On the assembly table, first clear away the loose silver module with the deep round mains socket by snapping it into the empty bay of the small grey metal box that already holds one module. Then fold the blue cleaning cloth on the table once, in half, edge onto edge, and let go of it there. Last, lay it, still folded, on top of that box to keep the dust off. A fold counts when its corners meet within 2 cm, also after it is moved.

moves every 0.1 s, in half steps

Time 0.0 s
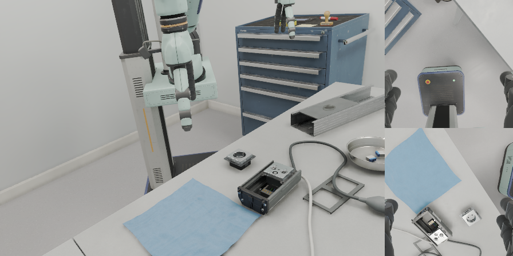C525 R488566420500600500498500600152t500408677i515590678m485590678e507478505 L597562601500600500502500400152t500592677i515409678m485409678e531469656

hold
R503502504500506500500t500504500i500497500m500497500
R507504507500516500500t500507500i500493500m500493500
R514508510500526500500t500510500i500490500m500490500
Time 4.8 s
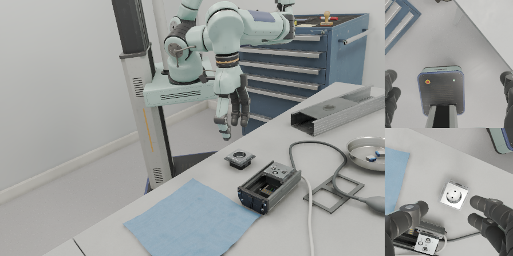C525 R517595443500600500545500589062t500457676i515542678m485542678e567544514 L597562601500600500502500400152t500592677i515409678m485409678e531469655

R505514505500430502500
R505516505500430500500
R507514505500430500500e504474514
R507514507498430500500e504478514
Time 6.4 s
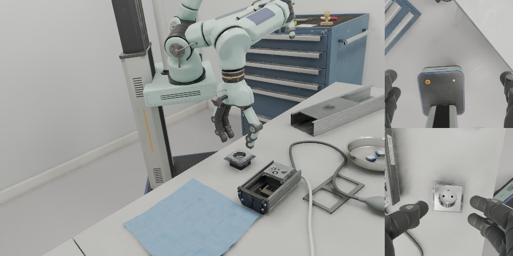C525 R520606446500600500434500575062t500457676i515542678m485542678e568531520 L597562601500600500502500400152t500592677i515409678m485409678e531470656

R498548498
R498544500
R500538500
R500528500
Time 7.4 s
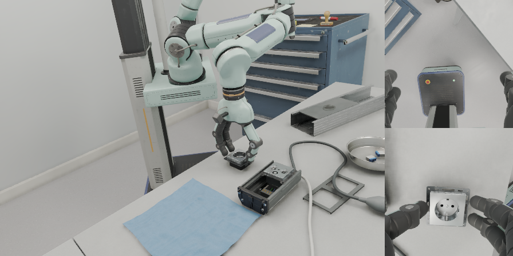C525 R520617446500600500434500575062t500457676i515542678m485542678e569539519 L597562601500600500502500400152t500592677i515409678m485409678e531470656

Rt500505500i500495500m500495500
hold
Rt500505500i500495500m500495500
Rt500505500i500495500m500495500
Rt500499500i500495500m500495500
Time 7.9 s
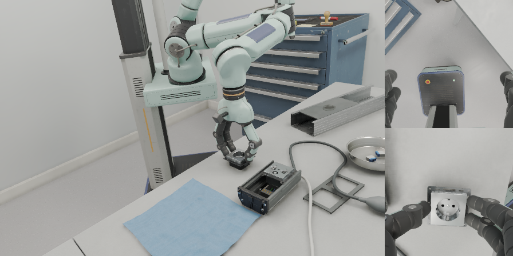C525 R520617446500600500434500575053t500461677i515537678m485537678e569539519 L597562601500600500502500400152t500592677i515409678m485409678e531470656

Rt500499500i500495500m500495500
Ri500495500m500495500
Ri500495500m500495500
R502502500i500494500m500494500
Rt500501500
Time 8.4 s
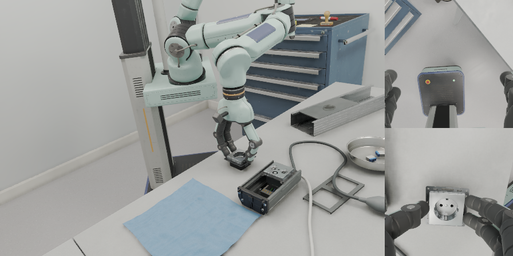C525 R520617446500600500434500575053t500458677i515534679m485534679e569539519 L597562601500600500502500400152t500592677i515409678m485409678e531470656

Rt500501500i500494500m500494500
Ri500493499m500493499
Rt500501499
Ri500498499m500498499
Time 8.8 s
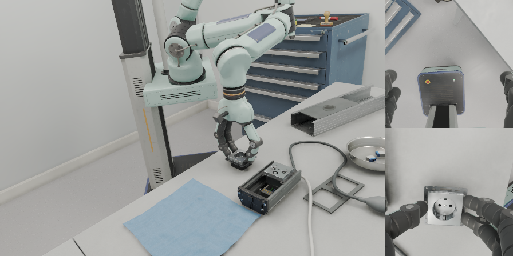C525 R520617446500600500434500575051t500456677i515530679m485530679e569539519 L597562601500600500502500400152t500592677i515409678m485409678e531470656

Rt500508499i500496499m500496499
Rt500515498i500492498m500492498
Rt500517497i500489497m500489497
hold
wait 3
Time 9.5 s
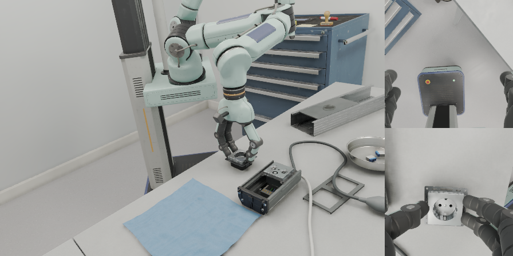C525 R520617445500600500434500575049t500458676i515530678m485530678e569539519 L597562601500600500502500400152t500592677i515409678m485409678e531470656

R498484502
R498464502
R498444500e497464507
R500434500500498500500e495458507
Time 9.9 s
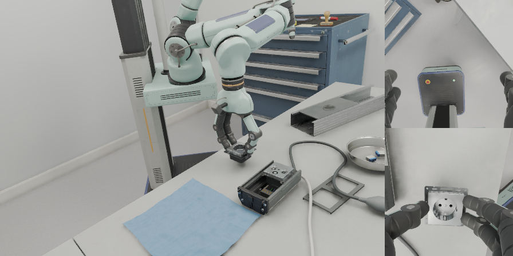C525 R520609446500600500434500575049t500458676i515530678m485530678e569534520 L597562601500600500502500400152t500592677i515409678m485409678e531470655

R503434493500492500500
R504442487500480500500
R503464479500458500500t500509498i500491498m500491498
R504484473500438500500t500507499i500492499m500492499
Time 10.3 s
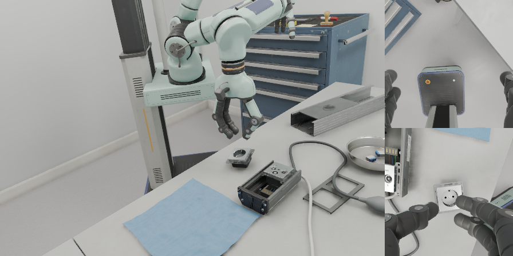C525 R521599442500600500419500559021t500474673i515518675m485518675e566524520 L597562601500600500502500400152t500592677i515409678m485409678e531469655

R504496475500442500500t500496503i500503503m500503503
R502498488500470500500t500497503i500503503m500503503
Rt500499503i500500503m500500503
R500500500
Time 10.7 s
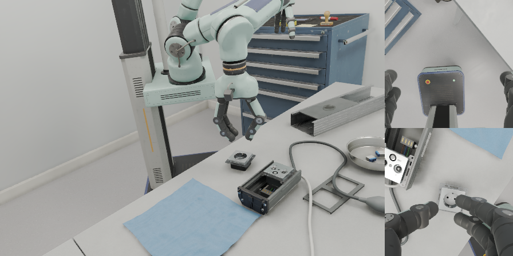C525 R521599440500600500409500542022t500473676i515518678m485518678e563519518 L597562601500600500502500400152t500592677i515409678m485409678e531469655

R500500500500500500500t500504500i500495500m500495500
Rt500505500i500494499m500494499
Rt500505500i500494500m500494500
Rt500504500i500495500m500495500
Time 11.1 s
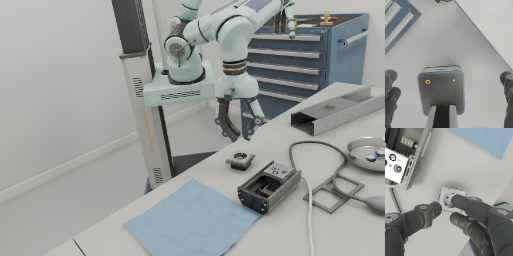C525 R521599440500600500409500542011t500478676i515512678m485512678e563519518 L597562601500600500502500400152t500592677i515409678m485409678e531469655

Rt500505500i500495500m500495500
Rt500505500i500495500m500495500
hold
R500500502t500503500i500505500m500506500
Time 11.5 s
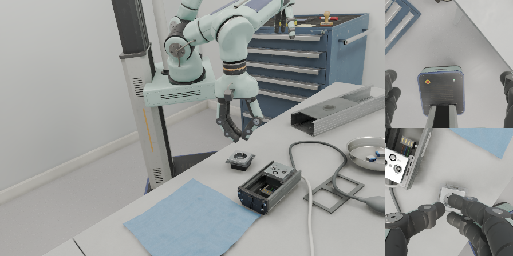C525 R521599440500600500409500542001t500484676i515507678m485507678e563519518 L597562601500600500502500400152t500592677i515409678m485409678e531469655

R498512512500512500500t500498500i500510500m500510500
R496524525500526500500t500494500i500513500m500513500
R495522523500524500500t500490500i500513500m500513500
R497510510t500489500i500513500m500512500
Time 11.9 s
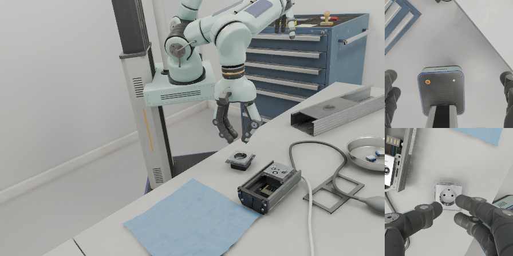C525 R520602444500600500416500554021t500477676i515521678m485521678e565522519 L597562601500600500502500400152t500592677i515409678m485409678e531469655

Rt500488500i500512500m500512500
R500500500500500500500t500488500i500512500m500512500
Rt500488500i500512500m500512500
Rt500489500i500512500m500512500
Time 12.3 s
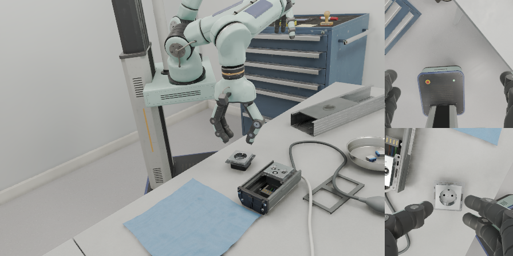C525 R520603444500600500416500554046t500464677i515533678m485533678e565522520 L597562601500600500502500400152t500592677i515409678m485409678e531469655

R500506500
R500520500
R500536500t500498500
R500546500
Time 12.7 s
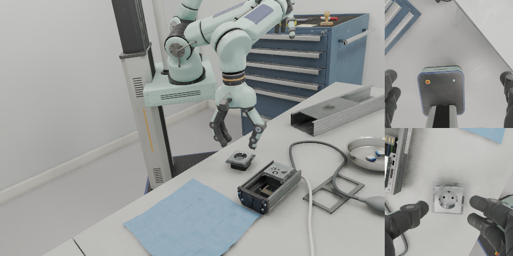C525 R520608444500600500416500554062t500457676i515541678m485541678e566525519 L597562601500600500502500400152t500592677i515409678m485409678e531469655

R500548502m500501500
R500542500e507536495
R500532500
R500526500
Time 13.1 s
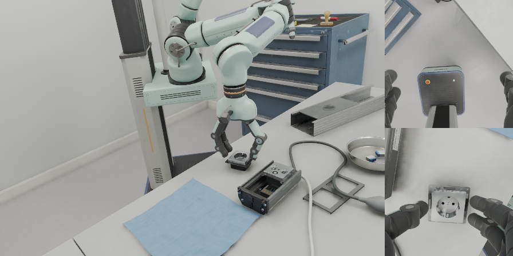C525 R521616444500600500416500554062t500457676i515541678m485542678e567532518 L597562600500600500502500400152t500592677i515409678m485409678e531469656

R500516500
R498508500
hold
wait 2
Ri500497500m500497500
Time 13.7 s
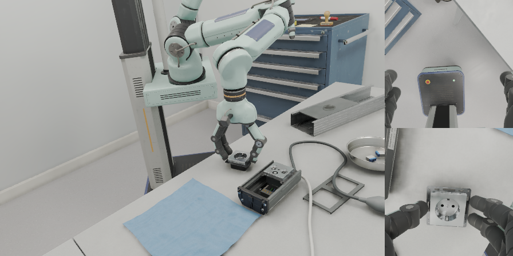C525 R520618444500600500416500554062t500456676i515541678m485542678e567533517 L597562601500600500502500400152t500592677i515409678m485409678e531469655

Ri500495500m500495500
Ri500495500m500495500
Ri500495500m500495500
Ri500499500m500495500
Rm500495500
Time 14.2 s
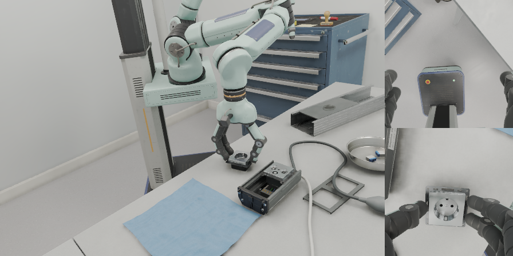C525 R520618444500600500416500554059t500455677i515537678m485536678e567533517 L597562601500600500502500400152t500592677i515409678m485409678e531469655

Rt500503500i500498500m500498500
Rt500506499i500495499m500496499
hold
Rt500506499i500495499
Rm500496499
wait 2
R500482502
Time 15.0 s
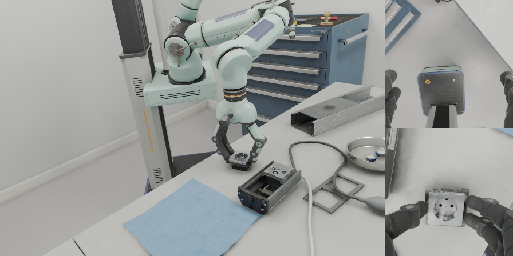C525 R520617444500600500416500554055t500457676i515535678m485535678e567533518 L597562601500600500502500400152t500592677i515409678m485409678e531469655

R500462502
R500442500t500505499i500496499m500496499
R502432498t500506499i500495499m500495499
R501434494500492500500t500507499
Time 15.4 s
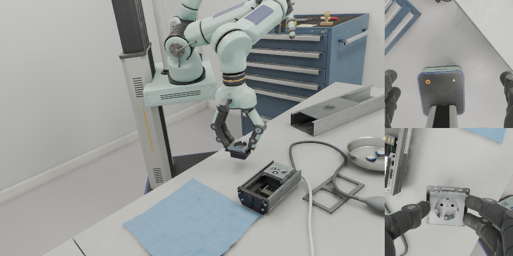C525 R521605443500600500416500554051t500460676i515533678m485533678e566525519 L597562601500600500502500400152t500592677i515409678m485409678e531469655

R502444488500482500500t500507499i500494499m500494499e484460498
R505464479500460500500t500508499i500493499e480464491
R506482471500438500500t500509499m500493499e474460486
R505494467500428500500t500510499i500492499m500492499e469460480
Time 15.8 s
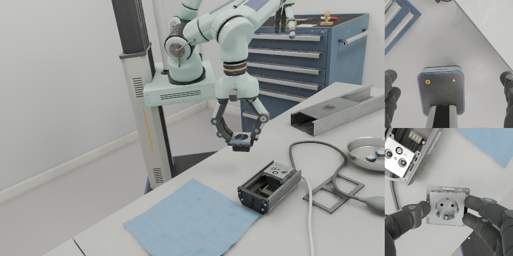C525 R522599439500600500403500523050t500460676i515533678m485533678e562517518 L597562601500600500502500400152t500592677i515409678m485409678e531469655

R505498465500428500500t500511498i500491498m500491498e468468476
R507500465500428500500t500512498i500490498m500490498e468472476
R507500465500426500500t500513497i500489498e466472477
R507500465498426500500e466474477
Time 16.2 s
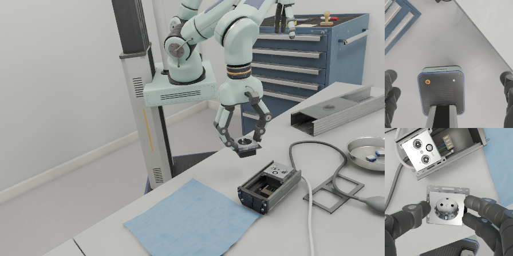C525 R523599431500600501405500470049t500460677i515532678m485532678e555510512 L597562601500600500502500400152t500592677i515409678m485409678e531469656

R507500463498428500500t500515496i500489497m500489497e466478475
R507500463500428500500e466484473
R507500465500426500500e464484473
R507500465500426498500e464486473
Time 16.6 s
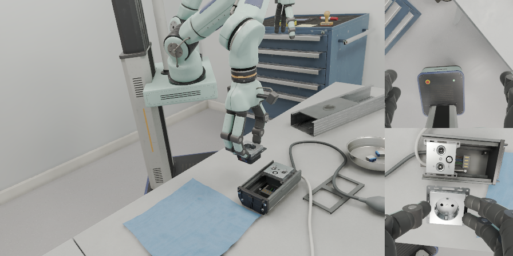C525 R524599423500600501434500425049t500461676i515532678m485532678e548507507 L597562600500600500502500400152t500592677i515409678m485409678e531469656

R507498465498428498500
R507498463498428498500
R507500463500428500500
R505500463500428500500
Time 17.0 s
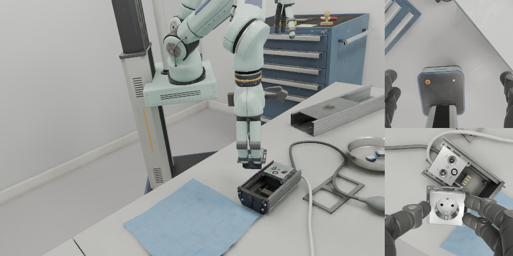C525 R526599415500600501481501402049t500461676i515532678m485532678e540505500 L597562601500600500502500400152t500592677i515409678m485409678e531469656

R507500465500426500500e472508474
R507500465498426498500
R507500465498426498500
R507500463498428500500
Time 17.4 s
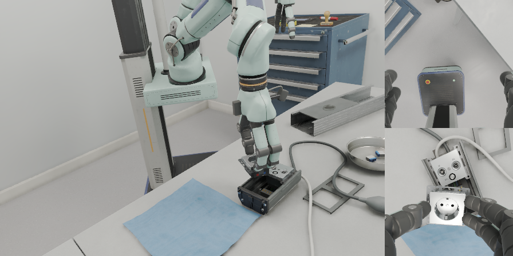C525 R527600408500600500534500406049t500461676i515532678m485532678e533507494 L597562601500600500502500400152t500592677i515409678m485409678e531469656

R507500465500430500500
R506500471500440500500
R503500477500452498500
R502498488498472498500
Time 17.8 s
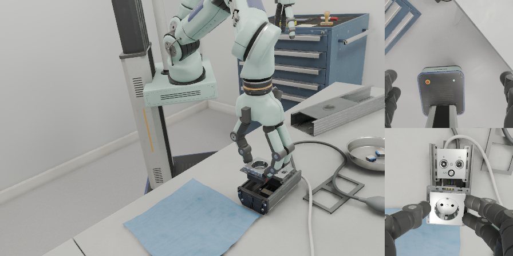C525 R528600402500600500566500425049t500461676i515532678m485532678e528510489 L597562600500600500502500400152t500592677i515409678m485409678e531469656

hold
R502498500
hold
hold
R502508500
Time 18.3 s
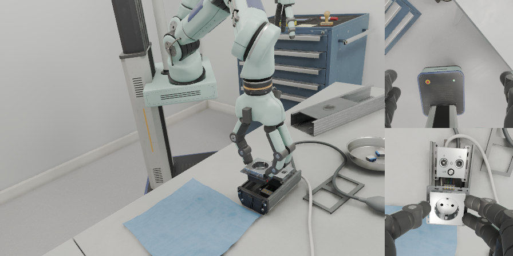C525 R529600402500600499569499428049t500461676i515532678m485532678e527510489 L597562600500600500502500400152t500592677i515409678m485409678e531469655

R502516500502500500500
R504524497
R502528498
R502530500e514522496
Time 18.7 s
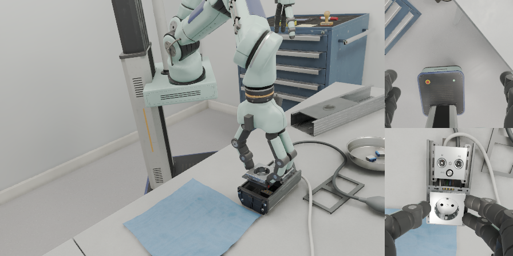C525 R529604401500600500569500428049t500461676i515532678m485532678e528513487 L597562600500600500502500400152t500592677i515409678m485409678e531469655

R500530500e512520496
R502526500e506514497
R500520500e501510496
R498510500e502506498
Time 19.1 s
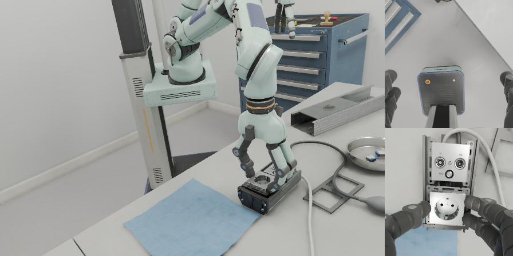C525 R529610401501600501569500428049t500461676i515532678m485532678e529517487 L597562600500600500502500400152t500592677i515409678m485409678e531469655

hold
hold
hold
hold
R500500502500500502500t500511498i500491498m500491498
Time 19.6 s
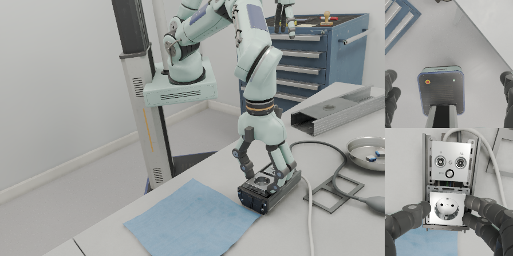C525 R529611401500600500569500428049t500461676i515532678m485532678e529517487 L597562600500600500502500400152t500592677i515409678m485409678e531469655

Rt500504499i500497499m500497499
Rt500499500i500501500m500501500
R500498500
Rt500499500i500501500m500501500
Ri500501500m500501500
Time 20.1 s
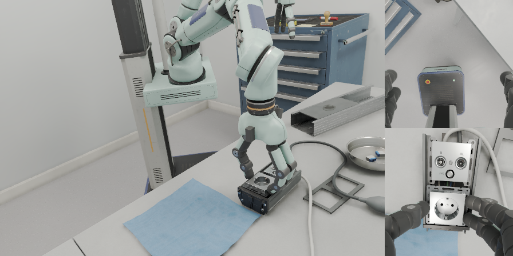C525 R529611401500600500569501428052t500459676i515534678m485534678e530517487 L597562601500600500502500400152t500592677i515409678m485409678e531469655

Rt500497500i500503500m500503500
hold
Rt500499500i500505500m500505500
Rm500504500
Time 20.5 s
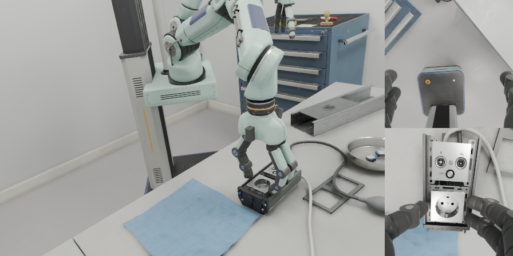C525 R529611401500600500569501428058t500456676i515537678m485537678e530517487 L597562601500600500502500400152t500592677i515409678m485409678e531469655

Rt500502500
R500498500
R500494500
R500490500
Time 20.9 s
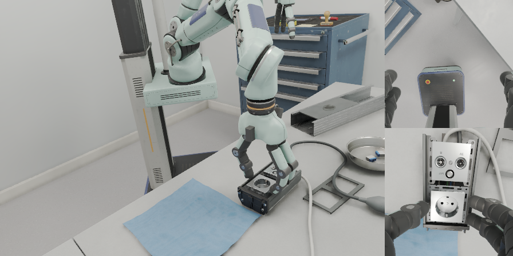C525 R529610401500600501569501428059t500458676i515539678m485539678e530517487 L597562601500600500502500400152t500592677i515409678m485409678e531469655

R500486500
hold
hold
hold
R498500502t500502500i500498500m500498500
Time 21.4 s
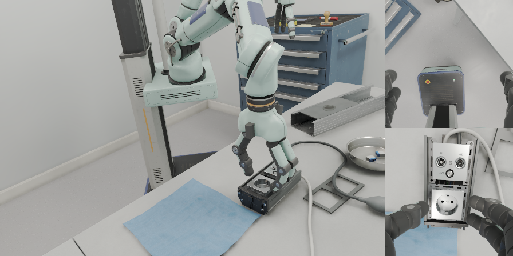C525 R529608401500600500569501428059t500458676i515539678m485539678e529516487 L597562601500600500502500400152t500592677i515409678m485409678e531469655

R496500503t500505500i500495500m500495500
Rt500508500i500491500m500491500
Rt500510500i500489500m500489500
Rt500511500i500488500m500488500
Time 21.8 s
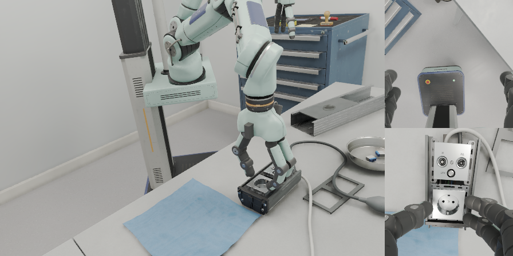C525 R529609401500600500569501428044t500465676i515532678m485532678e529516487 L597562601500600500502500400152t500592677i515409678m485409678e531469655

Rt500501500i500499500m500499500
Rt500506499i500496499m500496499
Rt500502500i500498500m500498500
Rt500505500i500495500m500495500
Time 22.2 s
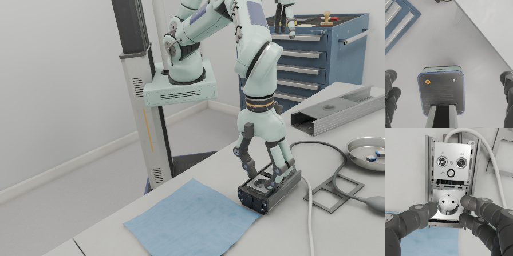C525 R529609401500600501569501428033t500471676i515527678m485527678e529516487 L597562601500600500502500400152t500592677i515409678m485409678e531469655

R500502502t500500501i500500501m500500501
Rt500506499i500496499m500496499
R500502500t500501500i500499500m500499500
R500504500t500503499i500497499m500497499
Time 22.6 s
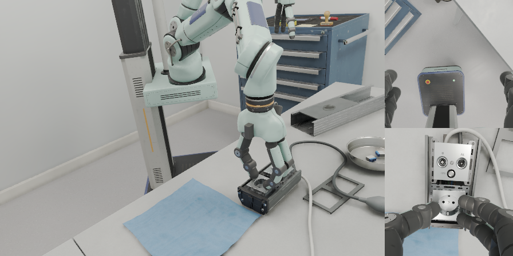C525 R529609402500600500569501428024t500476676i515523678m485523678e529516487 L597562601500600500502500400152t500592677i515409678m485409678e531469655

R500508500t500500501i500500501m500500501
R500510500
R498510500
R498516500t500499500i500501500m500501500
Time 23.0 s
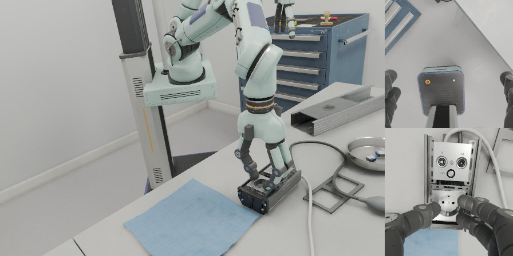C525 R529610401500600500569500428023t500476677i515522678m485522678e529516487 L597562601500600500502500400152t500592677i515409678m485409678e531469655

R498520500500500500500
R498524500i500501500m500501500
R498526502
Ri500501501m500501501
Rt500500501i500499500m500499500
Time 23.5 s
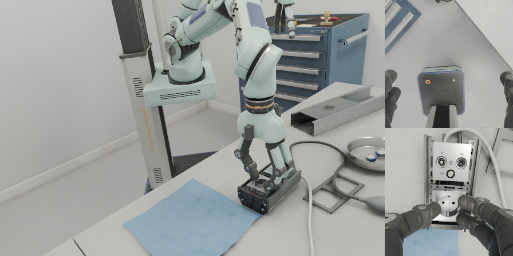C525 R529610402500600500569500428024t500476676i515523677m485523677e529516487 L597562601500600500502500400152t500592677i515409678m485409678e531469655

Rt500504499i500496499m500496499
Rt500508497i500493498m500493498
R498526500t500509497
R498516500t500506499i500495499m500495499
R495500505t500494502i500503501m500504501
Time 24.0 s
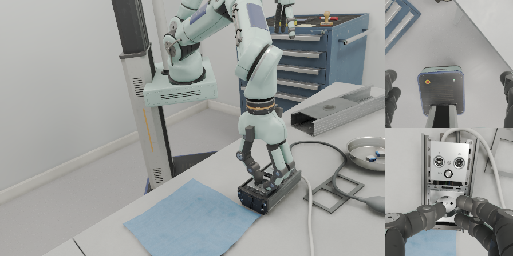C525 R529610401501600499569499428013t500484673i515519676m485520676e529516487 L597562601500600500502500400152t500592677i515409678m485409678e531469655

R495478505t500484503i500511502m500511502
R496454503500500500500t500482503i500514502m500513502
R492446501502512500500
R480458501504532501500
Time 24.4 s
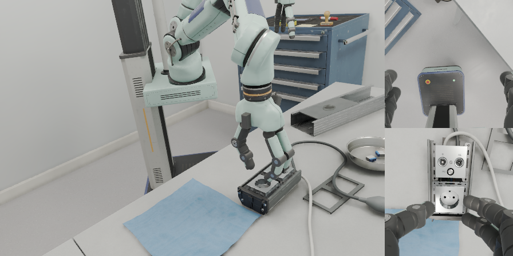C525 R528602402500600500565500424043t500466677i515532678m485532678e528512488 L597561601500600500502500400152t500592677i515409678m485409678e531469655

R469478498508550503500t500498500
R463492497510562503500
R457498498510570501500
R455500496510572501500
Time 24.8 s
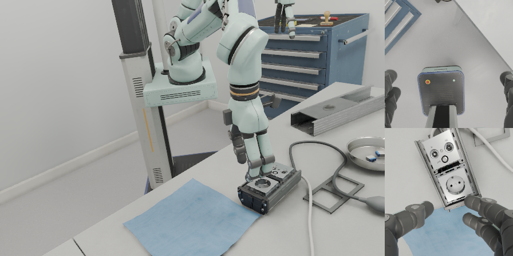C525 R520600401501600507524506403045t500465677i515533678m485533678e525516485 L597562601500600500502500400152t500592677i515409678m485409678e531469656

R455502498510570503500
R453502499510570503500e478532477
R455502498510570501500
R455502498510570499500
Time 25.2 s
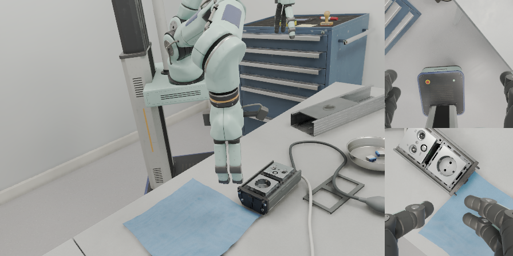C525 R511600401505599513473514405045t500465677i515533678m485533678e520522480 L597562601500600500502500400152t500592677i515409678m485409678e531469656

R453502499510570497500
R453504499507570493500
R453504499505570491500
R454504501505570491500
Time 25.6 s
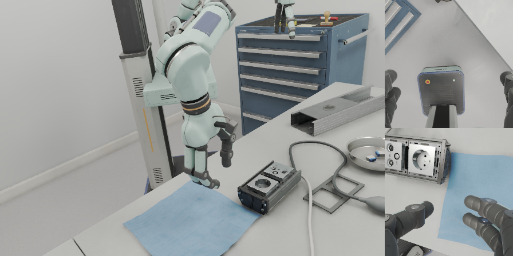C525 R501601401516598513431521431045t500465677i515533678m485533678e513523477 L597562601500600500502500400152t500592677i515409678m485409678e531469655

R454504501507570491500e485506494
R456506500507570491500
R456508500507570493500
R456508500505570493500
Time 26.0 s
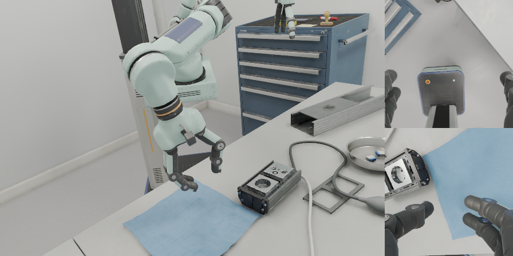C525 R492602400527596507407528475046t500465677i515533678m485533678e511524476 L597562600500600500502500400152t500592677i515409678m485409678e531469655

R456510502503570492500
R454512503499570490500e515504504
R454514503497570490500e521506505
R454514503497570492500e525510504
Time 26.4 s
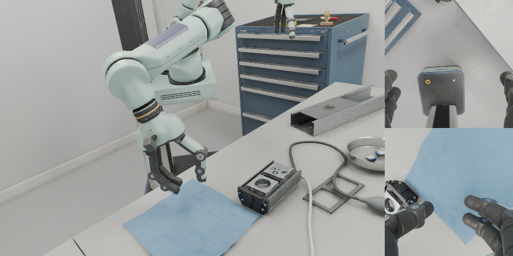C525 R483605400534594490409535523046t500465677i515533678m485533678e512525476 L597562601500600500502500400152t500592677i515409678m485409678e531469655

R456514502497570490500e527516504
R458516502497570490500
R460516502497564492500
R468512503497554494500
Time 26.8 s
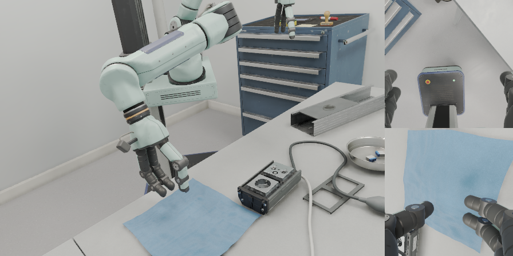C525 R474608400530591472433541561046t500465677i515533678m485533678e518528477 L597562600500600500502500400152t500592677i515409678m485409678e531469655

R478508503497536496500
R492504501498516498500
hold
R500500500500500502500
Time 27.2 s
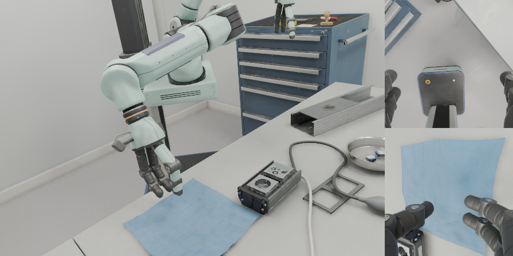C525 R472609400528590468441543568046t500465677i515533678m485533678e520530478 L597562601500600500502500400152t500592677i515409678m485409678e531469655

hold
R500500500
R498504500
R498516500
